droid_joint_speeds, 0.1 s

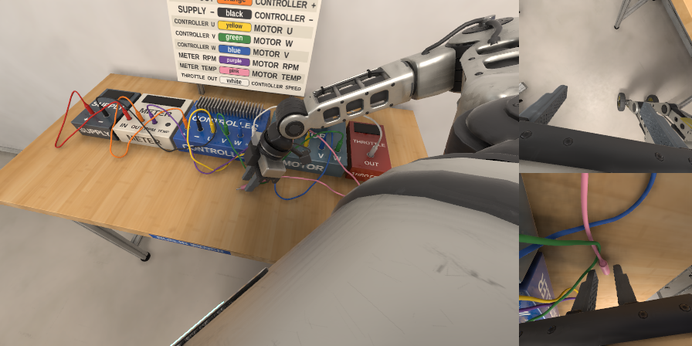R joints 67 72 -99 123 72 -42 167, 350 -205 29, 18 41 -89, -91 41 0, 25. L joints -25 65 51 127 82 -111 10, 294 429 215, 20 -3 -98, -15 -99 0, 110. Torso joints 481. Base. Head -38 54. Camera 98 -44 484, 46 -36 -81, -61 -79 0

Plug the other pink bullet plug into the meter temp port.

[-0.05, -0.04, -0.01, -0.05, -0.04, 0.04, 0.00, 0.78, 0.00, 0.01, -0.01, -0.01, 0.00, 0.01, 0.00, 0.00, 0.000, 0.000, 0.000, 0.00, 0.00, 0.00]
